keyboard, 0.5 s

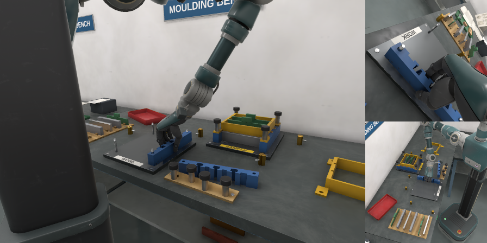R -55 315 696, 4 99 12, -95 0 32, 16, tips 18 27 124, 20 61 125, 5 54 125, -13 54 122, -27 54 109. Base. Camera 347, -1 30 95, 100 3 0

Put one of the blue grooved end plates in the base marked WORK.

> a1 f8 x15 thumb -1 -18 12 index 0 9 5 middle 0 9 7 ring 1 -1 0
